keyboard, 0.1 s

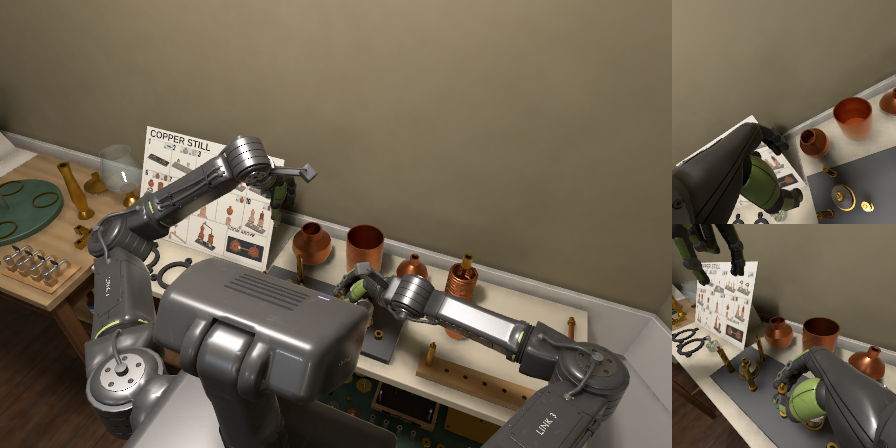R 17 792 644, -64 77 4, 8 1 100, 5, tips 15 37 124, 24 55 125, 6 59 125, -10 43 56, -22 42 51. L -111 643 762, 0 100 0, -21 0 -98, 58, tips 15 -10 124, 23 -83 126, 6 -83 125, -10 -40 66, -21 -39 60. Base. Camera 909, 0 67 74, 100 -1 0

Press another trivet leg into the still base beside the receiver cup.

R> f3 w1 x5
